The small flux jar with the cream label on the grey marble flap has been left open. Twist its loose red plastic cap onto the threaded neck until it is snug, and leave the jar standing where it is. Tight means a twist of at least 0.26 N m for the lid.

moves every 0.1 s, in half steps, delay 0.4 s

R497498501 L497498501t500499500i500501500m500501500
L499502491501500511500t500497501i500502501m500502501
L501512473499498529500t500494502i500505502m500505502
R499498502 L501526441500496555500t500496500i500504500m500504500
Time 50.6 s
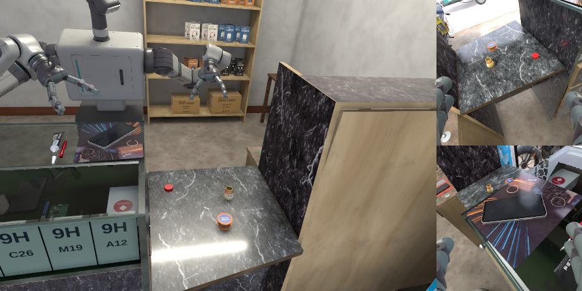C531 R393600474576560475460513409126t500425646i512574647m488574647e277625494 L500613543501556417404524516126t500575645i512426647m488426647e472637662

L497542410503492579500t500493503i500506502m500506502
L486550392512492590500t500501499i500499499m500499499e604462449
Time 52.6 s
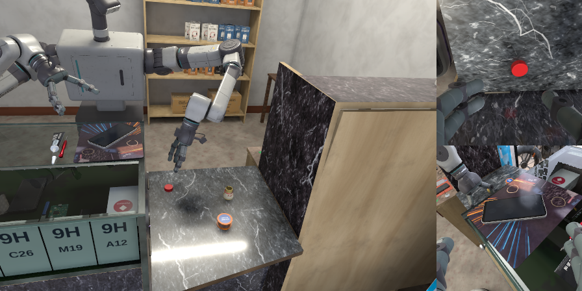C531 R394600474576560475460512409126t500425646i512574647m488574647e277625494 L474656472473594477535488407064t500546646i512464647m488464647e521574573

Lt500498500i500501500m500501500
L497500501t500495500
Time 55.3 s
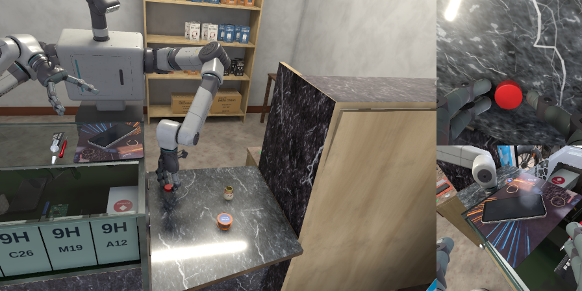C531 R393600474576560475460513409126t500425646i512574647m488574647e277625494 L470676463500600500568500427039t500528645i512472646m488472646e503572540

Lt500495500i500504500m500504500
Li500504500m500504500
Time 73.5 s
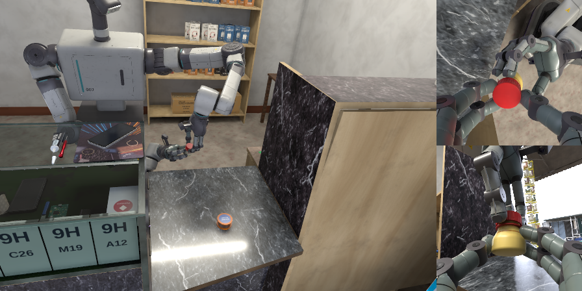C531 R483660502569456443437501422025t500477645i512519645m488520646e350668535 L486652500479596518449473582021t500519645i512478647m488483646e523577579

Rt500499499i500502500m500502500 Lt500486495i500517494m500507498
Rt500499499i500502500m500502500 Lt500487495i500516494
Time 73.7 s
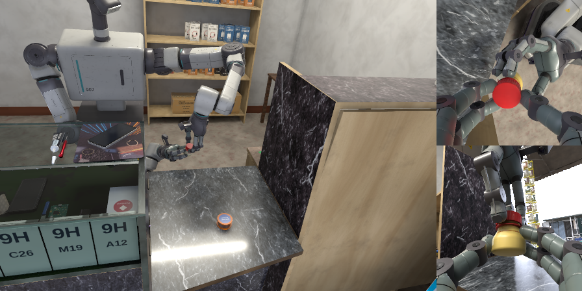C531 R483660502569456443437501422025t500477645i512519645m488520646e350668535 L486652500479596518449473582021t500519645i512478647m488483646e523577579

Rt500496499i500506500m500506500 Lt500488496i500515495m500506498
Rt500490500i500512501m500512500 Lt500490497i500513496m500504499
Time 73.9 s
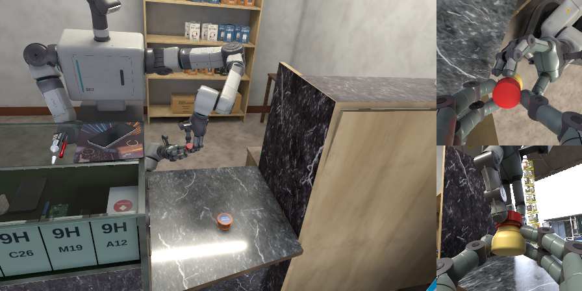C531 R483660502569456443437501422028t500476646i512520645m488521646e350668535 L486652500479596518449473582021t500519645i512478647m488483646e523577579

Ri500512501m500510500 Lt500492497i500511496m500503499
Rt500494500i500508501m500506500
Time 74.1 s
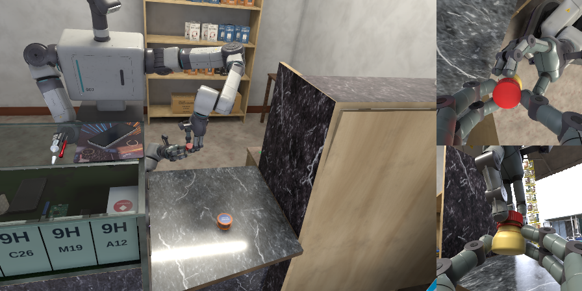C531 R483660502570456444438501422031t500474646i512521645m488523646e350668535 L486651500479596518449473582022t500519645i512478647m488482646e523577579

Lm500503499
hold
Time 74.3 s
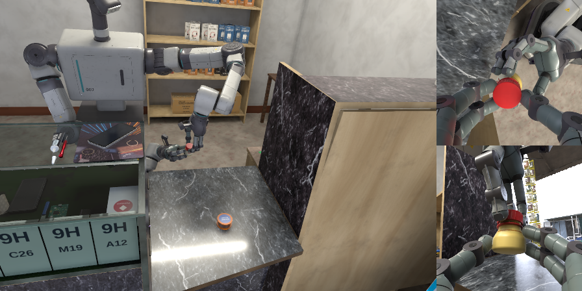C531 R483660502570456444438501422034t500473645i512524645m488525646e350668535 L486651500479596518450473582022t500519645i512478647m488482646e523577579

R495496503
R489502509
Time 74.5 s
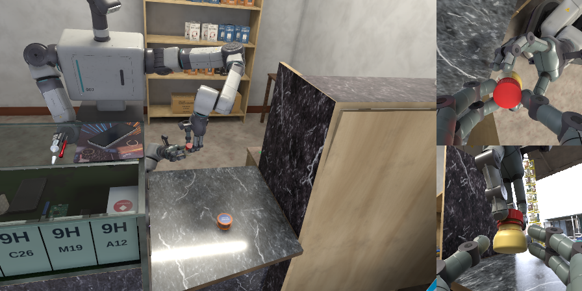C531 R483660502570456444438501422048t500467645i512531646m488532646e350668535 L486651500479596518450473582023t500520645i512478647m488482646e523577579

R480508516 L498498499
R465516528 L504500493498498499500
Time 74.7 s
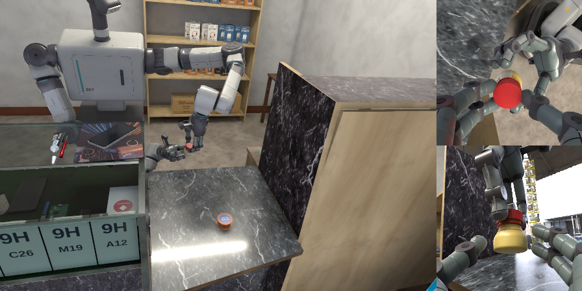C531 R483660502570456444438501422052t500465645i512534646m488534646e350668535 L486651500479596518450473582023t500520645i512478646m488482646e523577579

R450522536 L516502484499496497500e498502487
R436518540 L530506468497494495500e496504475
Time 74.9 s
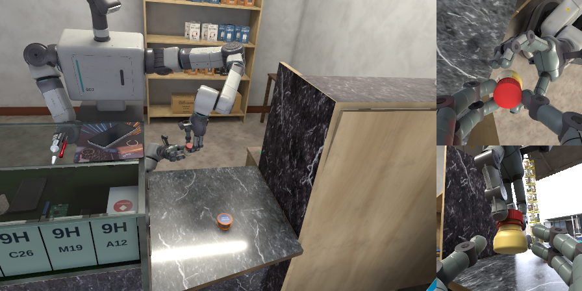C531 R483660502570456444438501422052t500464645i512534646m488534646e350668535 L486651500479596518450473582023t500520645i512478646m488482646e523577579

R426512538 L543510453495492490500
R419504534 L553514444493490489500
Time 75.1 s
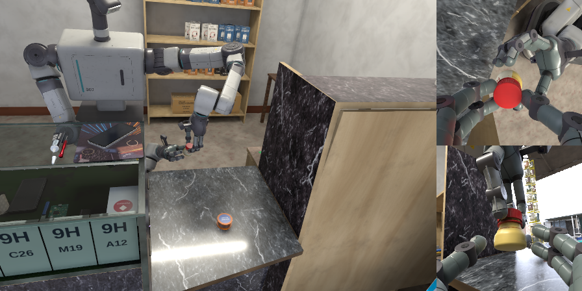C531 R482661503570456444438501422052t500464645i512534646m488534646e348669535 L486651500479596518450473582023t500520645i512478646m488482646e523577579

R422498531 L555512443493490489500t500490497
R437498525 L555514443493490489500i500512496m500504499
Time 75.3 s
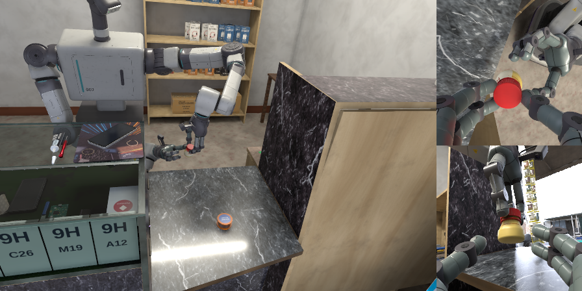C531 R478663506570456444438501422052t500464645i512534646m488534646e343671537 L487652499479596517449474582023t500520645i512478646m488482646e523577578

R456498517 L556514441492488487500t500488496i500513496m500505499
R478496508 L556516441491488489500t500487495i500514495m500506498
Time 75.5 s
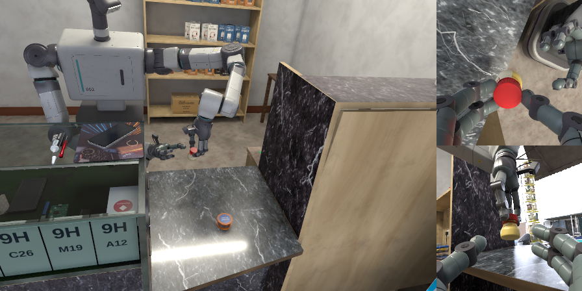C531 R471665510570456444438501422052t500464645i512534646m488534646e336674538 L491653495480597516447476581023t500520645i512478646m488482646e522577575

L557514439491488489500
R497496501 L556514441491490489500
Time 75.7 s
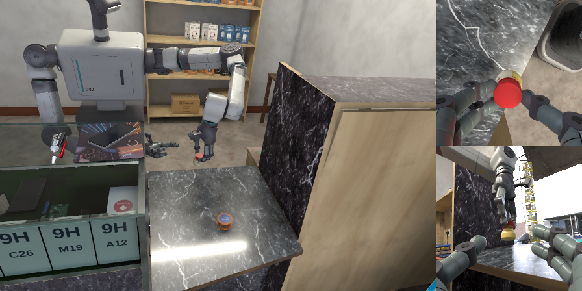C531 R461666514570456444438501422052t500464645i512534646m488534646e328676539 L499655487484598513442480579023t500520645i512478646m488482646e521577571

L555512443491490489500
L553514444491490489500
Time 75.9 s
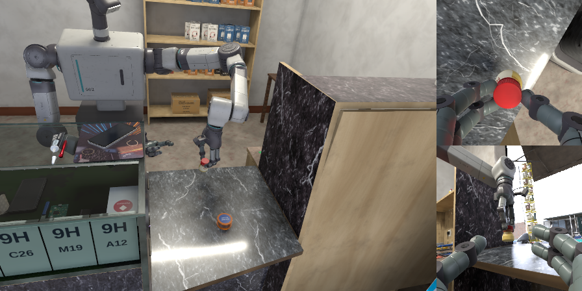C531 R457666515570456444438501422052t500464645i512534646m488534646e323676540 L505657481488599510438484577023t500520645i512478646m488482646e520576566

L549512449492490491500
L537508460492492493500
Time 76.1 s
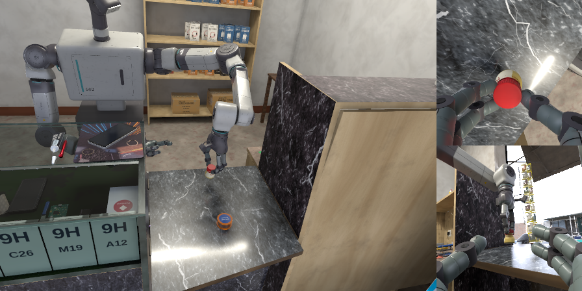C531 R456666516570456444438501422052t500464645i512534646m488534646e322676540 L509659476490599508435488575022t500520645i512478646m488482646e518576562

L523502474494494494500e491520478
L510498489t500489497i500512496m500504499
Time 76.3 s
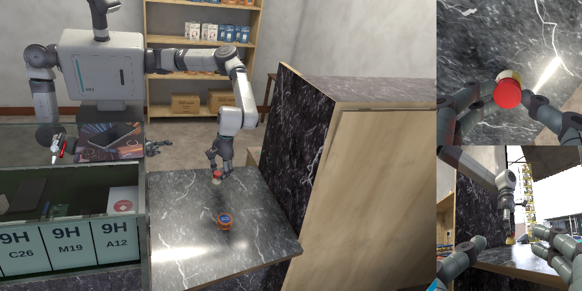C531 R456665516570456444438501422052t500464645i512534646m488534646e322676540 L516661470494600505432492573022t500520645i512478646m488483646e516577557

Lt500491497i500511496m500502499
hold
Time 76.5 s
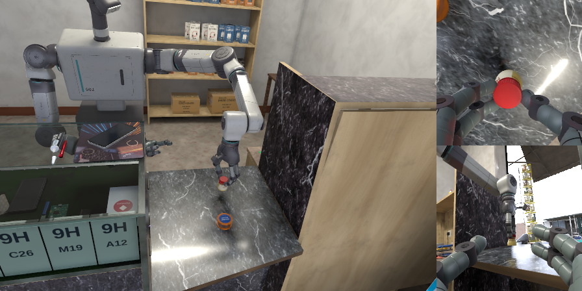C531 R456665516570456444438501422052t500464645i512534646m488534646e322676540 L523663462498600502429497570022t500520645i512478646m488483646e514579552

Li500511497
hold
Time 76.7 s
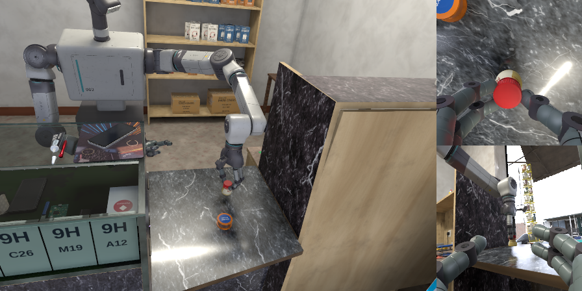C531 R456666516570456444438501422052t500464645i512534646m488534646e322676540 L526663459499600500427500568022t500520645i512478646m488483646e513580550

L499502502
L501510504
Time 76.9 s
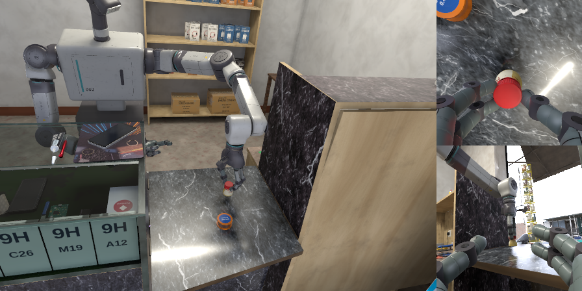C531 R456666516570456444438501422052t500464645i512534646m488534646e322677540 L526664459500600499427500568023t500520646i512478646m488482646e513581550

L503518505
L502520507502500501500
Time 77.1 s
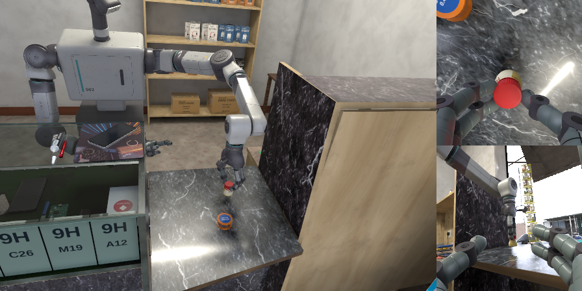C531 R456665516570456444438501422052t500464645i512534646m488534646e322676540 L526664459500600499427501568023t500520645i512478646m488482646e513581550

L501516504
L497506501
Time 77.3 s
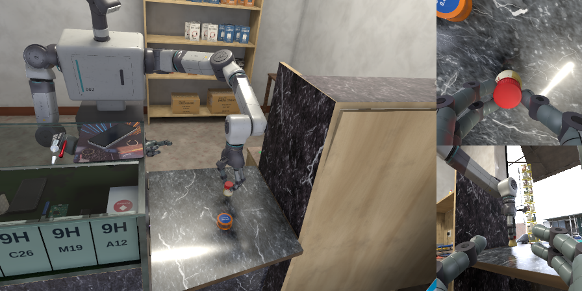C531 R456665516570456444438501422052t500464645i512534646m488534646e322676540 L526664459500600499427501568023t500520645i512478646m488482646e513581550

L497500501
L497498503
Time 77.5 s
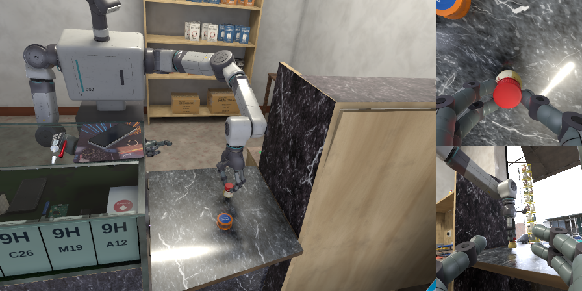C531 R456666516570456444438501422052t500464645i512534646m488534646e322676540 L527666459500600499427501568023t500520645i512478646m488482646e513582550

hold
Lt500490496i500512496m500504499
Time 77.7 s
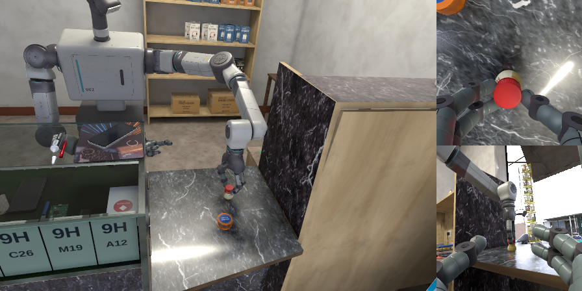C531 R456666516570456444438501422052t500464645i512534646m488534646e322677540 L527669460500600500427500568023t500520645i512478647m488482646e513583549

L497498501t500492497i500509497m500503499
Lt500497499i500503499m500501500
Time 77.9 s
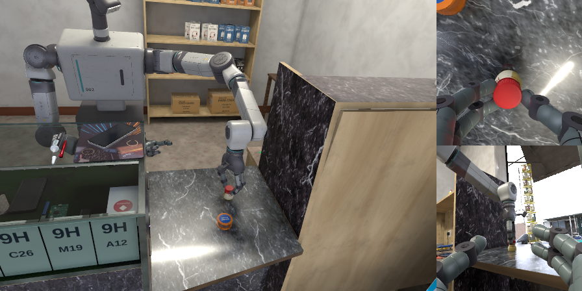C531 R456665516570456444438501422052t500464645i512534646m488534646e322676540 L527669459500600500427500568023t500520645i512478646m488482646e513583549

Lt500501500i500499500m500499500
Lt500501500i500499500m500498500
Lt500502500i500498500m500497500
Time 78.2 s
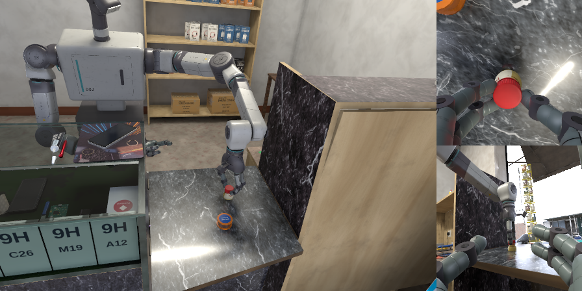C531 R456666516570456444438501422052t500464645i512534646m488534646e322676540 L527669460500600500427500568023t500520645i512478646m488482646e513583549

Lt500502500i500497500m500497500
Lt500507500i500494500m500494500
Lt500508500i500493500m500492500
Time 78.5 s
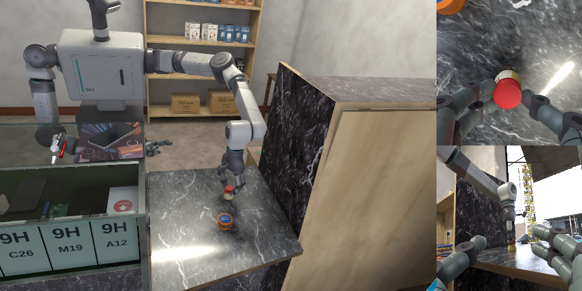C531 R456666516570456444438501422052t500464645i512534646m488534646e322676540 L527669460500600500427500568024t500521645i512477646m488482646e513583549

Li500496500
Lm500495500
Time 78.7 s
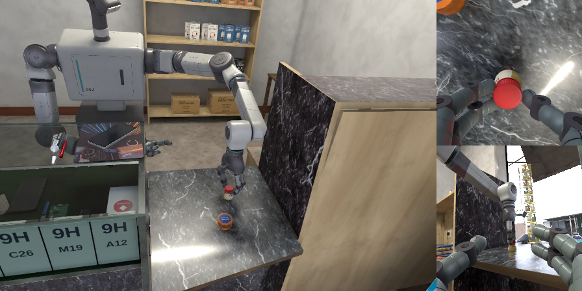C531 R456666516570456444438501422052t500464645i512534646m488534646e322677540 L527669460500600500427500568027t500522645i512476646m488480646e513583549

hold
L497488501
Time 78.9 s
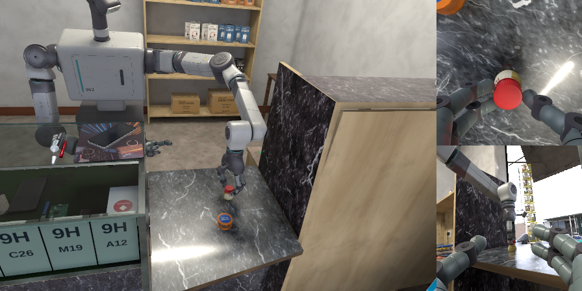C531 R456666516570456444438501422052t500464645i512534646m488534646e322677540 L527669459500600500427500568031t500524645i512474646m488478646e513583549

L497476503
L496460505497500497500
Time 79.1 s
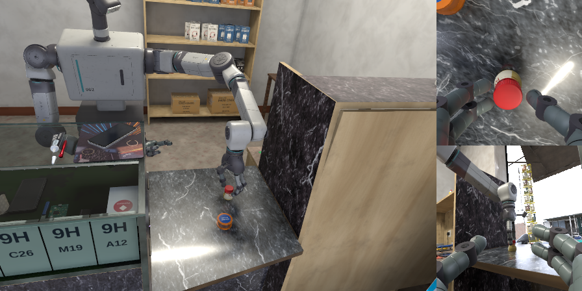C531 R456665516570456444438501422052t500464645i512534646m488534646e322677540 L527669459500600500427500568039t500528646i512471646m488474646e513583549

L494444511493500496500
L486428523484500490500
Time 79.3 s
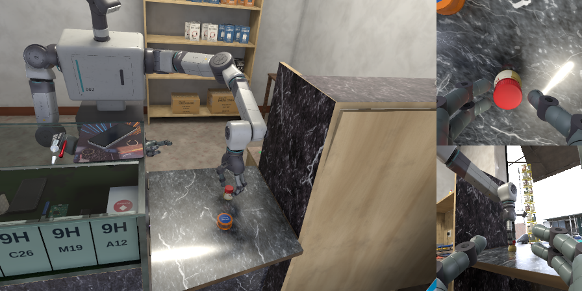C531 R456665516570456444438501422052t500464645i512534646m488534646e322677540 L527669459500600500427500568043t500530645i512470646m488471646e513583549

L478420535476500483500
L472418545467500478500
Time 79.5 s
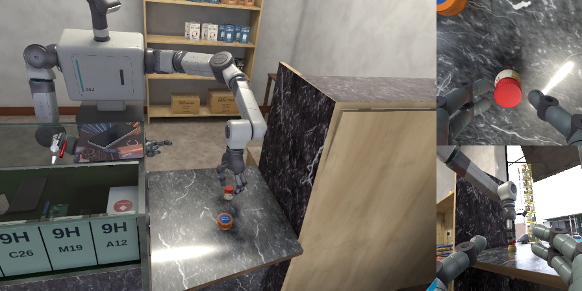C531 R456666516570456444438501422052t500464645i512534646m488534646e322677540 L527668459500600500427500568043t500530645i512470646m488471646e513582550

L469420547463500477500e533486608
L473440535472500482500
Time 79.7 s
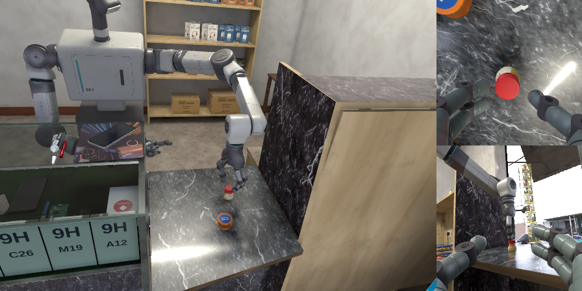C531 R456666516570456444438501422052t500464645i512534646m488534646e322677540 L527662460502600498427503568043t500530645i512470646m488471646e514579553

L482462521482500490500
L490482509493500496500
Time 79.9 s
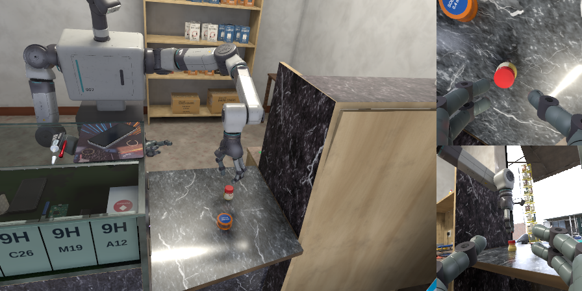C531 R456666516570456444438501422052t500464645i512534646m488534646e322676540 L525655463507599490427512567043t500530645i512470646m488471646e517574561

L494492504499500497500
hold
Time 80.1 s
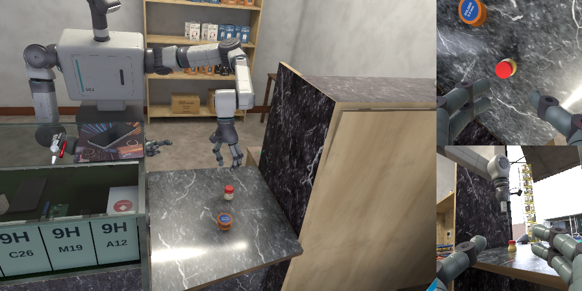C531 R456665516570456444438501422052t500464645i512534646m488534646e322676540 L522646468516596476429528565043t500531645i512470646m488471646e521572574

hold
hold
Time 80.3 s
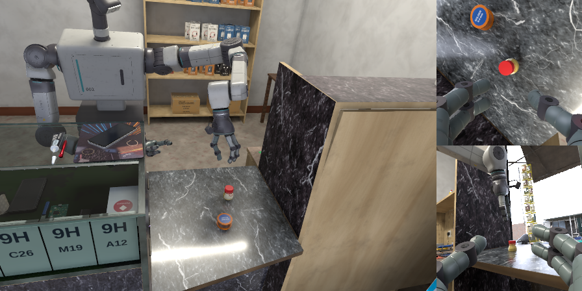C531 R456665516570456444438501422052t500464645i512534646m488534646e322676540 L521643469519594470430534563043t500531645i512470646m488471646e522573580

hold
hold
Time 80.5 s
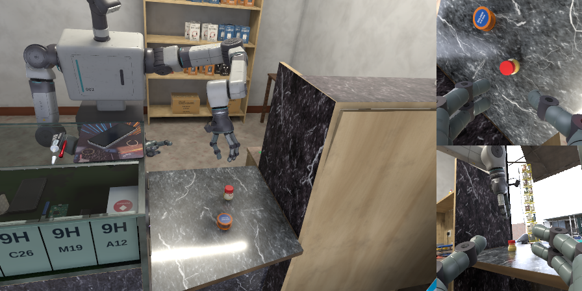C531 R456666516570456444438501422052t500464645i512534646m488534646e322677540 L520642470520593468431536562043t500531645i512470646m488471646e522573581

hold
hold
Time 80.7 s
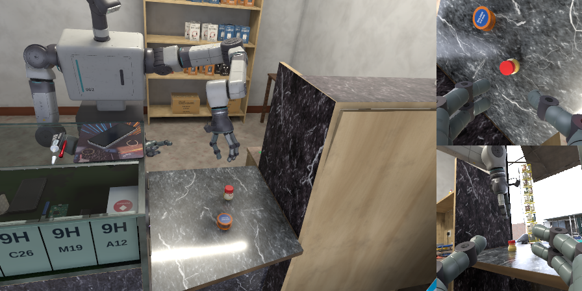C531 R456665516570456444438501422052t500464645i512534646m488534646e322677540 L520642470521593469431537562043t500531645i512470646m488471646e522572581

hold
hold
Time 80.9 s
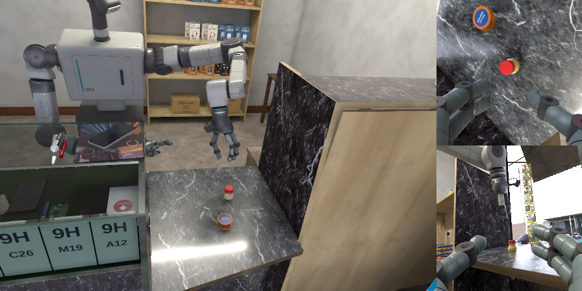C531 R456665516570456444438501422052t500464645i512534646m488534646e322677540 L520642470521593469431536562043t500531645i512470646m488471646e522572581

hold
hold
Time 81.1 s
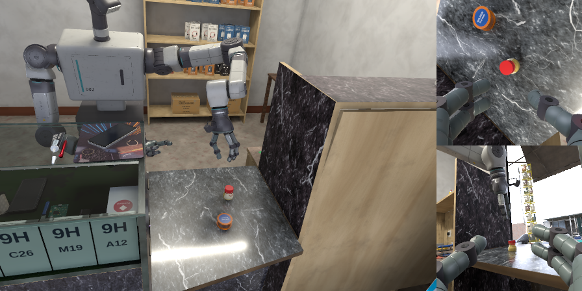C531 R456665516570456444438501422052t500464645i512534646m488534646e322677540 L520642470521593469431536562043t500531645i512470646m488471646e522572580

hold
hold
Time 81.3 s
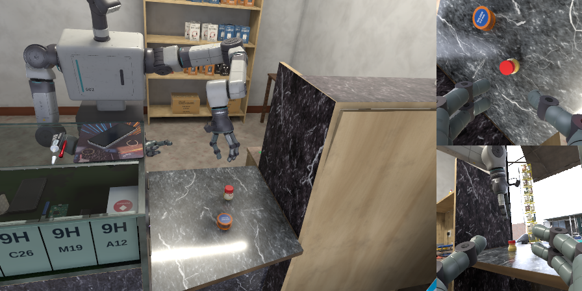C531 R456665516570456444438501422052t500464645i512534646m488534646e322677540 L520642470521593469431536562043t500531645i512470646m488471646e522572580

hold
hold
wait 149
done
